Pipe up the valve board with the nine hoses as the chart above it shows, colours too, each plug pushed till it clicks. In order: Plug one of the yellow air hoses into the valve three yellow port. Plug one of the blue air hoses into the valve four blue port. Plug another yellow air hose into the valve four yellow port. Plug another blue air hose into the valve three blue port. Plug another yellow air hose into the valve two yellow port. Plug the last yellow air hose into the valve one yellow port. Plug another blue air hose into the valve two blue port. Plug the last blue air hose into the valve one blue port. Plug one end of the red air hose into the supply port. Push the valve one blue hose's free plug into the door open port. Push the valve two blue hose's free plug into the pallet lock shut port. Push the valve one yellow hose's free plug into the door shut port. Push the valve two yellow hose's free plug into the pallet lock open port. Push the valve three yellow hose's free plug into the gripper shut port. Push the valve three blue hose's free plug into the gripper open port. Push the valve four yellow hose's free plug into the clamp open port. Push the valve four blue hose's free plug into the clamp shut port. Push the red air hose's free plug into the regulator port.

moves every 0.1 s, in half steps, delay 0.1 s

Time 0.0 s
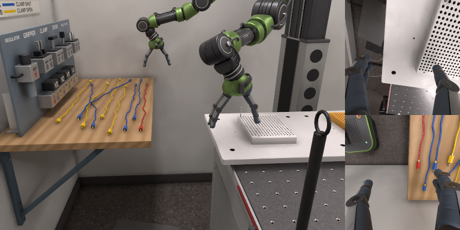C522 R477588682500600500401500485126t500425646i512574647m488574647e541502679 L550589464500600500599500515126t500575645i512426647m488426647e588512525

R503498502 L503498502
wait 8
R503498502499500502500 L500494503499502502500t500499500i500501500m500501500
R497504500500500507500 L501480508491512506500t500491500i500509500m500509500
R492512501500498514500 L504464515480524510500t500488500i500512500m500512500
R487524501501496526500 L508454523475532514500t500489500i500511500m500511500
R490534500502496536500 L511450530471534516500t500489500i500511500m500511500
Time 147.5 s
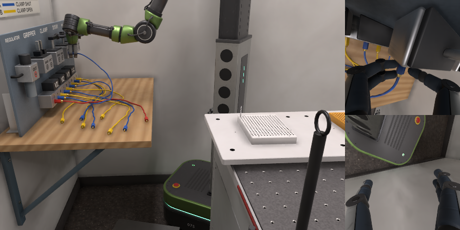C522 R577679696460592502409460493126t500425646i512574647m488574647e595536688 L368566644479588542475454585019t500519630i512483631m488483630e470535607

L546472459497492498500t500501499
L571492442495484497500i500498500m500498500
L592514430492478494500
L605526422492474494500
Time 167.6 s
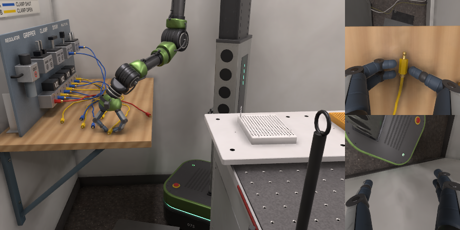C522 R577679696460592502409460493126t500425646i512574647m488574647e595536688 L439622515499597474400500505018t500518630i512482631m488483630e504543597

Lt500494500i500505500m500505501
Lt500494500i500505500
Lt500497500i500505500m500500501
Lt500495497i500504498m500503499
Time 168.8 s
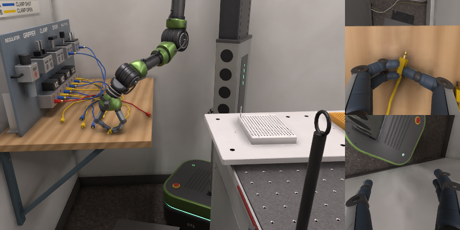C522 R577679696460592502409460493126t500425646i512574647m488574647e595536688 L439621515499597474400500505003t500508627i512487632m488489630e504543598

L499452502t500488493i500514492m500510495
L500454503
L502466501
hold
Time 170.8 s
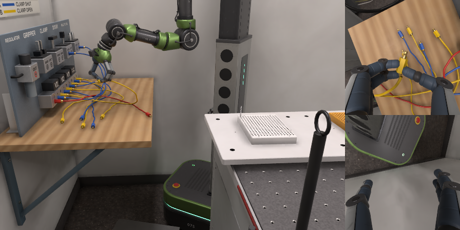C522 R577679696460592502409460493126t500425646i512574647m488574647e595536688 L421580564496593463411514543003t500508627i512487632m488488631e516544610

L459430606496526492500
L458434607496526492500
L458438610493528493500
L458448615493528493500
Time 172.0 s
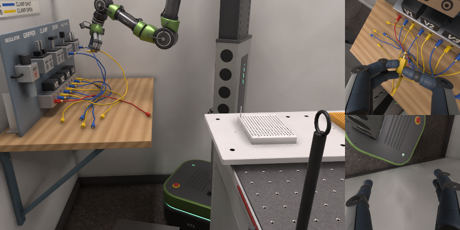C522 R577679696460592502409460493126t500425646i512574647m488574647e595536688 L400560623488588454448533579003t500508627i512487632m488488631e489541614

L453500624493534493500
L451508620493532493500
L444528610495528494500
L440542595496522495500
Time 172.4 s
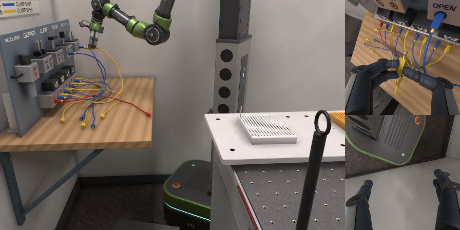C522 R577679696460592502409460493126t500425646i512574647m488574647e595536688 L391561644483586453466540585003t500508627i512487632m488488631e478537623

L441542566498516496500
L448532542
L466516517
hold
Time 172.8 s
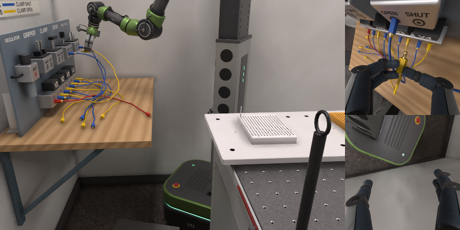C522 R577679697460592502409460493126t500425646i512574647m488574647e595536688 L382567656481586452475543587003t500508627i512487632m488488631e471532629

L497500498t500484489i500518489m500515491
Lt500487492i500515491m500512493
Lt500488492i500514491m500511493
hold
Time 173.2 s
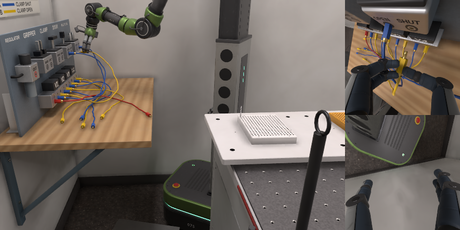C522 R577679696460592502409460493126t500425646i512574647m488574647e595536688 L380568656481586453475542587003t500508627i512487632m488488631e470532628

hold
hold
hold
hold
L482496494500502503500
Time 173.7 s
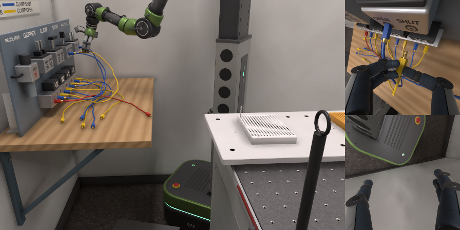C522 R577679696460592502409460493126t500425646i512574647m488574647e595536688 L380568656481586453475542587003t500508627i512487632m488488631e470532628

L463494490499502504500
L453494491498502506500
L456496493499500504500
L466498496
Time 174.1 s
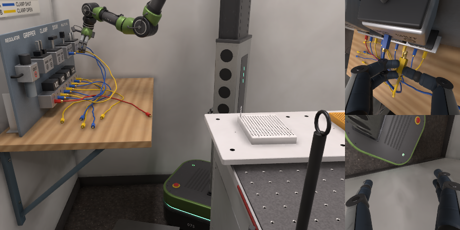C522 R577679696460592502409460493126t500425646i512574647m488574647e595536688 L373567655478585453475542587003t500508627i512487632m488488631e466530629

L475498497
L481498496
L482498497
L484498498
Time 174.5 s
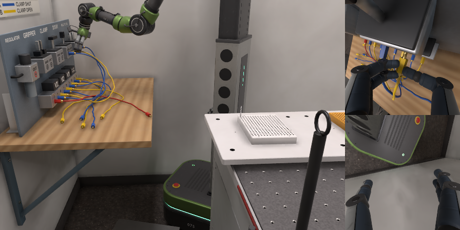C522 R577679696460592502409460493126t500425646i512574647m488574647e595536688 L369567655478585453474542587003t500508627i512487632m488488631e463528630

L482498497t500486491i500516491m500513492
L481498496t500485489i500517490m500515491
L482498497t500483487i500519488m500516489
L480498498
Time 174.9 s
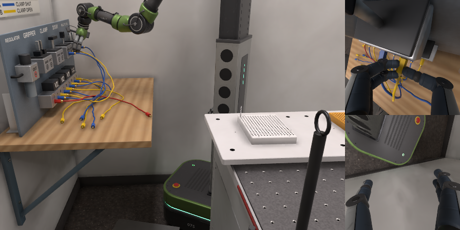C522 R578679696460592502409460493126t500425646i512574647m488574647e595536688 L368568655478585453474542587003t500508626i512487632m488488631e462527630

L478496497
L475496497
L473496496
hold
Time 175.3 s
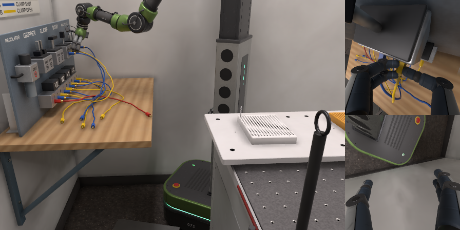C522 R578679696460592502409460493126t500425646i512574647m488574647e595536688 L367568655478585453474542587003t500508626i512487632m488488631e460526631

hold
L488498496
L497498498
L504498498
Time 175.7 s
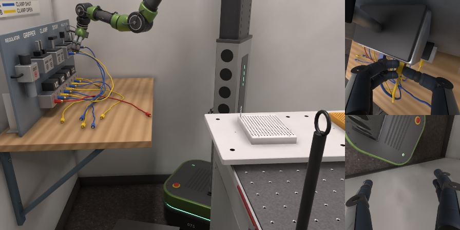C522 R578679696460592502409460493126t500425646i512574647m488574647e595536688 L367567655478585453474542587003t500508626i512487632m488488631e461526630

L508498499
L508498499
L508498499
Lt500486490i500516490m500514491
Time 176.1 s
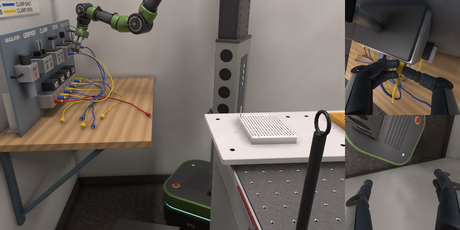C522 R577679696460592502408460493126t500425646i512574647m488574647e594536688 L367567655478585453474541587003t500508626i512487632m488488631e462527630

Lt500487492i500515491m500512493
Lt500486490i500516490m500514491
L508498499t500484488i500518489m500515490
L507498497t500485490i500517490m500514491
L504498498t500492496i500511494m500509495
L502498497t500506502i500500498m500498499
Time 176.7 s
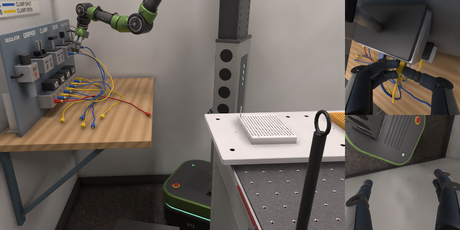C522 R577679696460592502408460493126t500425646i512574647m488574647e595536688 L367567655478585453474541587003t500508627i512487632m488488631e462527630

Lt500510503i500497499m500495500
Lt500510503i500496499m500496499
Lt500508502m500497498
Lt500503501m500499499
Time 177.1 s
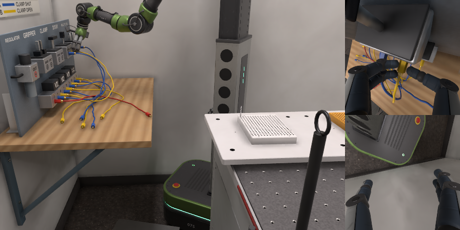C522 R577679696460592502409460493126t500425646i512574647m488574647e595536688 L367567654478585453474542587017t500518630i512484631m488483631e461527630

Lt500499500
L507488505
L515470513
L532462500502494501500t500502500i500498500m500498501
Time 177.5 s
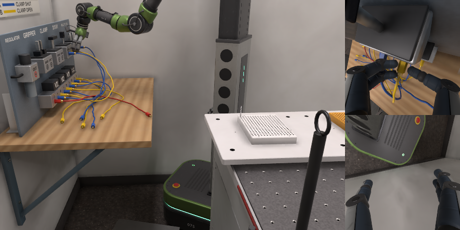C522 R577679696460592502409460493126t500425646i512574647m488574647e595536688 L368566655478585453474541587017t500518630i512483631m488483630e462527630

L551468470504482505500
L569482434507472507500i500498500m500498500
L581492408509464509500
L584502396510462510500
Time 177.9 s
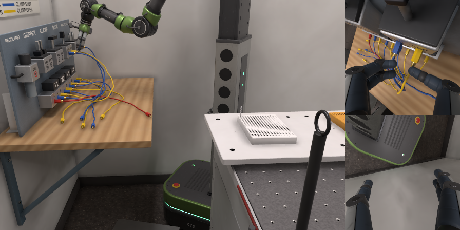C522 R577679697460592502409460493126t500425646i512574647m488574647e595536688 L377562647481586453462537585021t500520630i512481631m488481631e470533625

L583512390510460510500
L578524391510458510500
L571534391509458509500
L563546388509458509500
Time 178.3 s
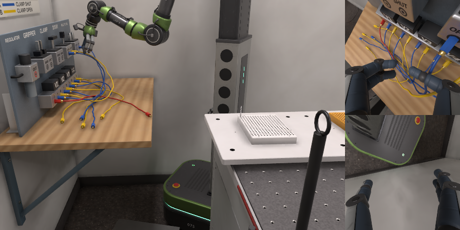C522 R577679696460592502409460493126t500425646i512574647m488574647e595536688 L390565629487589456441529575022t500520630i512481631m488481630e485540616

L556556387509458509500
L552564390509460509500
L551566391509460511500
L549568390509460511500
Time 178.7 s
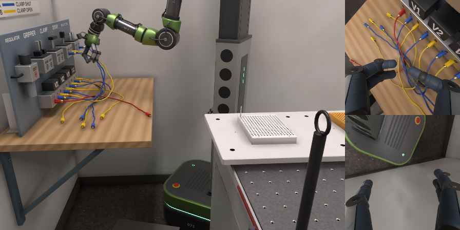C522 R577679696460592502409460493126t500425646i512574647m488574647e595536688 L399576610493591458423521560022t500520630i512481631m488481630e499543609

L549568390509460511500
L548568392509460509500
L548568392509460509500
L549568393509460509500
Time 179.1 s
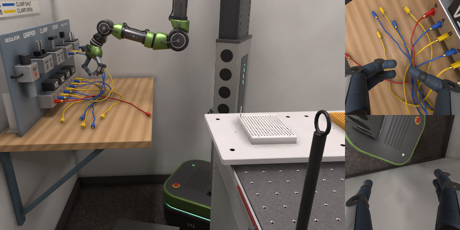C522 R577679696460592502409460493126t500425646i512574647m488574647e595536688 L407587591497593463410514541022t500520630i512481631m488481630e509544607

L548568392507462510500
L548568392507462510500
L549568390509460511500
L548566392509460511500
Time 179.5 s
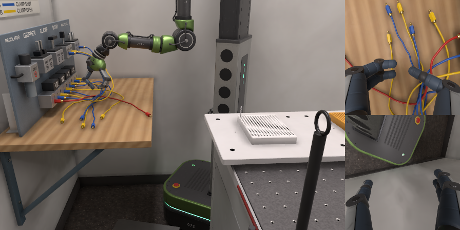C522 R577679696460592502409460493126t500425646i512574647m488574647e595536688 L414599572500595468402507520022t500520630i512481631m488481630e515544609

L547566393509462509500
L542558407507466507500
L533546426505474506500
L522528452502482504500
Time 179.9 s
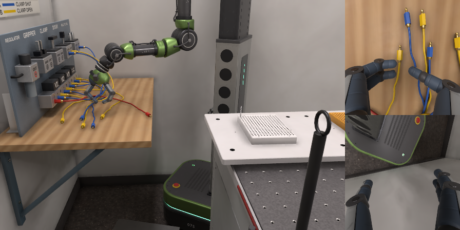C522 R577679696460592502409460493126t500425646i512574647m488574647e595536688 L421609556501596474400501500022t500520630i512481631m488481630e514544609

L511514474
L504504491499496502500
hold
hold
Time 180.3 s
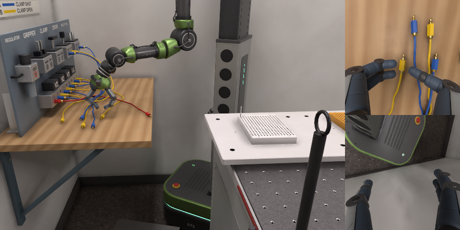C522 R577679696460592502409460493126t500425646i512574647m488574647e595536688 L422611552501597474400500495022t500520630i512481631m488481630e514544609

hold
hold
hold
L500500503
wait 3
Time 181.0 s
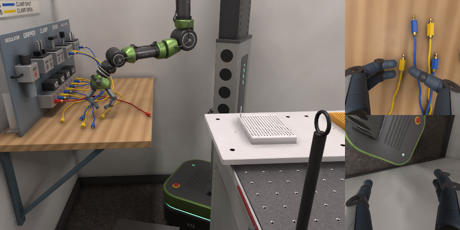C522 R577679696460592502409460493126t500425646i512574647m488574647e595536688 L422611553501597474400500495022t500520630i512481631m488481630e514544609

L500522507500504500500
L498542513500506500500
L500550514500508500500
L500542510
L501534506
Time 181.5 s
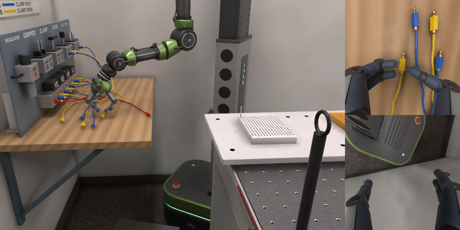C522 R577679696460592502409460493126t500425646i512574647m488574647e595536688 L422618555501597474400500499022t500520630i512481631m488481630e513544609

L500528503
L500520503
hold
hold
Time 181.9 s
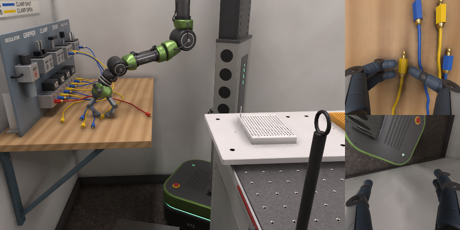C522 R577679696460592502409460493126t500425646i512574647m488574647e595536688 L422622555500596474400500499022t500520630i512481631m488481630e513544609

Lt500495500i500504500m500503501
Li500505500m500504501
Lt500495500i500505500m500504501
Lt500495500i500505500m500504501
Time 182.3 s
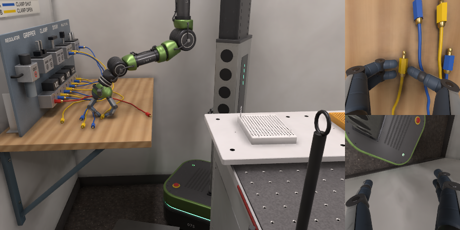C522 R577679696460592502409460493126t500425646i512574647m488574647e595536688 L422622555500597474400500499015t500516630i512484631m488484630e513544609

Lt500495500i500505500m500504501
Lt500495500i500505500m500504501
Lt500500499i500500499m500504500
Lt500501499m500505500
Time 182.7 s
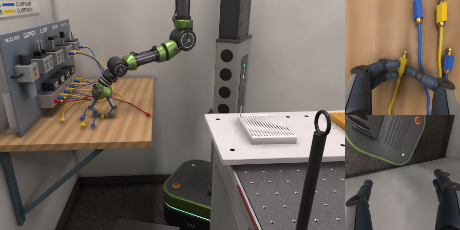C522 R577679696460592502409460493126t500425646i512574647m488574647e595536688 L422622555500597474400500499008t500512631i512487632m488487631e513544609

Lm500505500
Lm500505500
Lm500505500
Lm500505500
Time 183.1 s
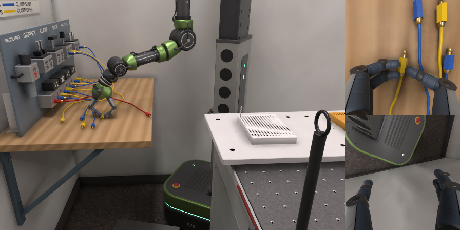C522 R577679696460592502409460493126t500425646i512574647m488574647e595536688 L422622555500597474400500499009t500515630i512487630m488490631e513544609

Lm500505500
Lm500505500
Lm500506499
hold
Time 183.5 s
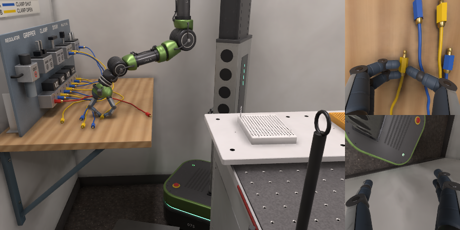C522 R577679696460592502409460493126t500425646i512574647m488574647e595536688 L422622555500597474400500499008t500515630i512487630m488492631e513544609

Lt500499499m500501499
Lt500495497i500502499m500503498
L500502500
L500496500
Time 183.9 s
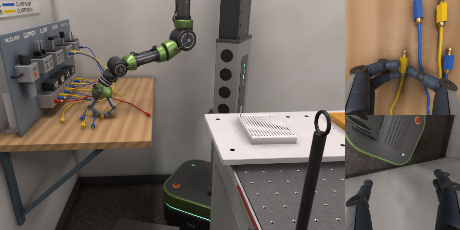C522 R577679696460592502409460493126t500425646i512574647m488574647e595536688 L422622555500597474400500499007t500515629i512487630m488493630e513544609

L500486500i500502499
L500472500t500495498
L500458500i500503499m500504498
L500452500t500494497m500505498
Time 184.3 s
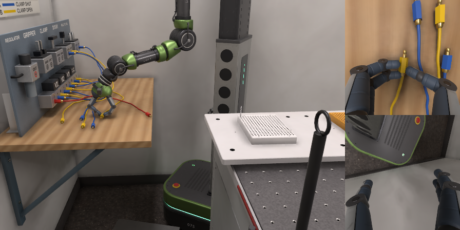C522 R577679696460592502409460493126t500425646i512574647m488574647e595536688 L422619555500597474400500499007t500514629i512487630m488492631e514544609

L500454500i500504498
L500468500t500494496m500506497
Lt500493496i500505497
Lm500507496
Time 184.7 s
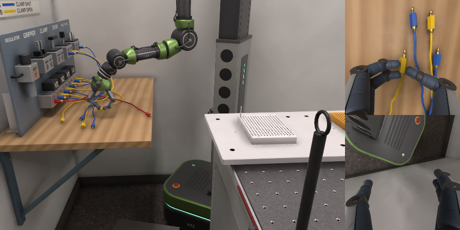C522 R577679696460592502409460493126t500425646i512574647m488574647e595536688 L422613555500597474400500499006t500513629i512487630m488492631e515544610

Lt500493496i500506497
hold
Lt500492496i500507497m500508496
L500490514500504500500t500492495i500507496
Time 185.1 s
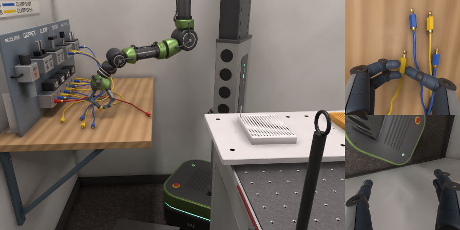C522 R577679696460592502409460493126t500425646i512574647m488574647e595536688 L422612555500597474400500499005t500513628i512487631m488493631e515544610

L497478539502512501500t500491495i500508496m500508495
L493460569503522502500m500509495
L491446595505532503500t500491495i500509495
L488436610507536505500t500491495
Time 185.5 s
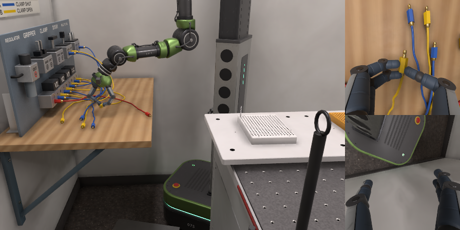C522 R577679696460592502409460493126t500425646i512574647m488574647e595536688 L421608562497597475400499507004t500511627i512487631m488494631e519544611

L488434617507538505500t500490494i500510494m500510494
L486434620507538505500
L486434620507540505500t500490494i500510495
L486434620508540503500m500510494
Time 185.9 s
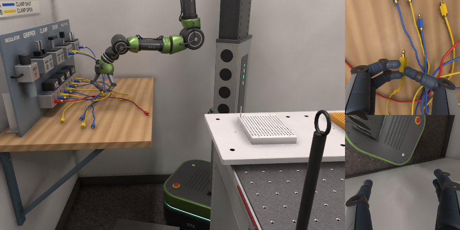C522 R577679696460592502409460493126t500425646i512574647m488574647e595536688 L419597582490597479404496529002t500511627i512488631m488495631e525543611

L484432619508540503500t500489493i500511494m500510493
L484432619508538503500
L486432620509538504500
L486432620509540504500t500488492i500512493m500511492
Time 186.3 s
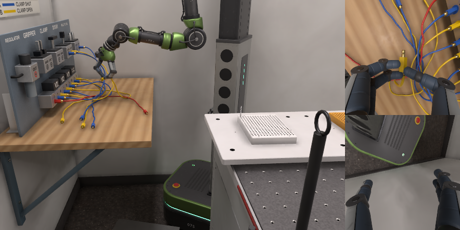C522 R577679696460592502409460493126t500425646i512574647m488574647e595536688 L417586602484598485413493550002t500510627i512488631m488495631e526543608

L486432620508540506500
L483434620507540505500t500487491m500512492
L480436621508540503500t500486491i500513492
L475440622508540503500
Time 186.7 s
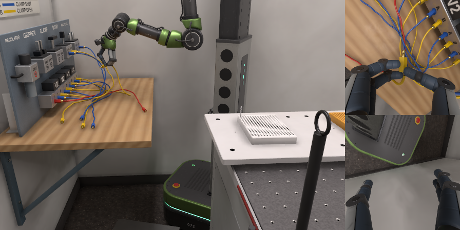C522 R577679696460592502409460493126t500425646i512574647m488574647e595536688 L415575622479597493427489568001t500510627i512488631m488495630e522543606

L467448622509540504500
L455460622509540504500t500485489i500515491m500513491
L444474620509540504500
L435486618508540503500
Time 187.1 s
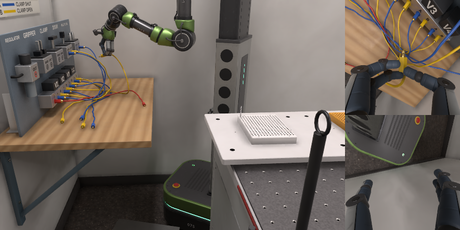C522 R577679696460592502409460493126t500425646i512574647m488574647e595536688 L409567643476597502445484582001t500510627i512488631m488496630e509544608

L428496615507540505500t500484489i500516491m500513491
L423502615507540505500
L423504612508540506500t500483487i500516490m500514490
L421504611509538504500
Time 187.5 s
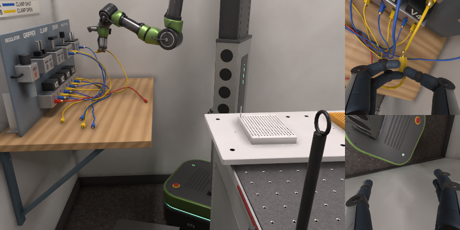C522 R577679696460592502409460493126t500425646i512574647m488574647e595536688 L397566663476596511466481592001t500510627i512488631m488496630e492542614

L421504611509538504500
L425504594507532505500
L432502567505524503500
L449500537503514502500
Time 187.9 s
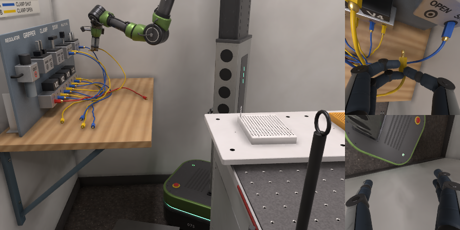C522 R577679696460592502409460493126t500425646i512574647m488574647e595536688 L385567681477595520486477596001t500510627i512488631m488497630e476536622

L471498516
hold
hold
L501498498
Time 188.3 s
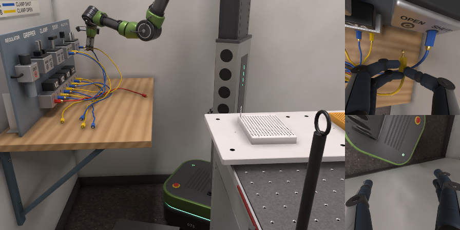C522 R577679696460592502409460493126t500425646i512574647m488574647e595536688 L380567685478595522491476597001t500510627i512488631m488497630e472534623

hold
hold
hold
hold
L502498497
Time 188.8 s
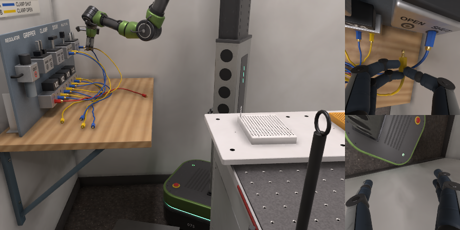C522 R577679696460592502409460493126t500425646i512574647m488574647e595536688 L379567685477595522491475596001t500510627i512488631m488497630e472534623

hold
hold
hold
L490496497500504507500
L476494495500508514500
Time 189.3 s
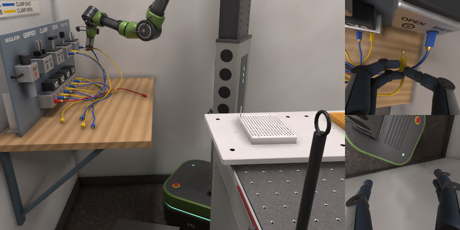C522 R577679696460592502409460493126t500425646i512574647m488574647e595536688 L379567685477595522491475597001t500510627i512488631m488497630e472534623

L465492494500510517500
L460492494500508517500
L465492494499506512500
L471496496
